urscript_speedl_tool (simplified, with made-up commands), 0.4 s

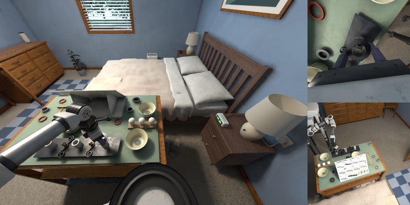R -289 532 258, 1 100 0, 65 0 -76, 65. Base. Head 0 45. Camera 659, 0 71 71, 100 0 0

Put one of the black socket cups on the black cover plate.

speedl(in_tool([-0.003, 0.008, 0.035, 0.00, 0.00, 0.00]), a=5)
rq_move(126)
set_base([0.000, 0.000, 0.000])
set_head([0.00, 0.00])
